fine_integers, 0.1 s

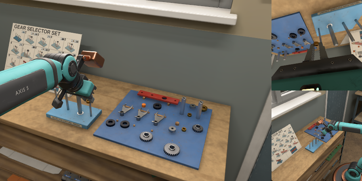R 509 -99 131, 54 -18 -82, 29 96 -1, 17. Base. Camera -205 -327 619, 85 6 -52, 9 -100 3
50889,-9937,13141,3688,25112,-1326,1679,0,0,0

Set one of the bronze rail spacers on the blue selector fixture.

54600,-3892,15307,3645,25104,-1215,940,-24,17,1
